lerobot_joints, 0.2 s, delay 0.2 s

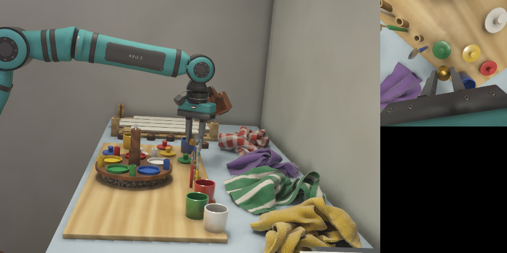R joints -6 18 79 0 82 -56, 838 85 78, 0 0 -100, -89 46 0, 31. Camera 797 -1296 428, 2 98 -22, 100 0 7
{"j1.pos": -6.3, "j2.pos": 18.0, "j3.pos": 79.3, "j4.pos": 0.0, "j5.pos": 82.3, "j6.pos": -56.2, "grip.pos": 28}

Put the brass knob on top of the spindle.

{"j1.pos": -3.4, "j2.pos": 11.3, "j3.pos": 82.6, "j4.pos": 0.0, "j5.pos": 85.7, "j6.pos": -78.3, "grip.pos": 0}
